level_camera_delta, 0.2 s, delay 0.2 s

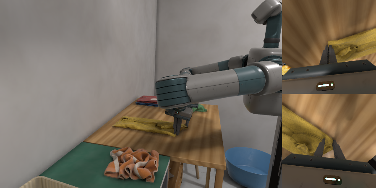R 257 479 1177, -8 100 0, 99 8 8, 33. L 199 473 1063, 3 94 34, -89 -13 43, 4. Base. Camera 1254, 0 24 97, 100 -1 0

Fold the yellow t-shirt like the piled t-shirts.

R496502499500500501490 L500500500500500500496 B500500500
